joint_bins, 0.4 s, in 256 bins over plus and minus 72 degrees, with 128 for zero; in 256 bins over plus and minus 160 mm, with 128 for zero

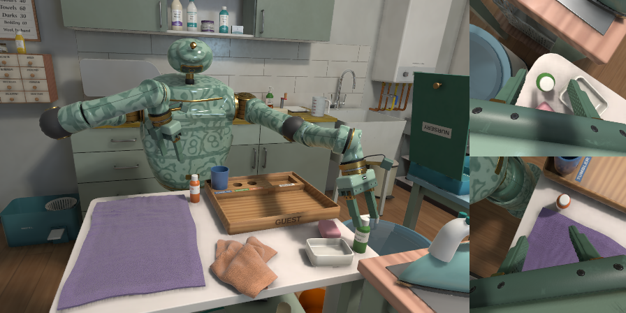R joints 103 41 -69 123 -107 116 -79, 385 -109 182, -18 23 -96, 81 59 -1, 66. L joints 94 19 -49 33 70 -93 -128, 781 343 102, 41 14 -90, 31 -95 0, 68. Torso joints 210. Base. Camera 1315 -214 495, -89 31 -32, 32 95 4

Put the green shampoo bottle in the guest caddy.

128 128 128 128 128 128 128 153 123 127 127 125 124 138 124 157 128 128 128 128
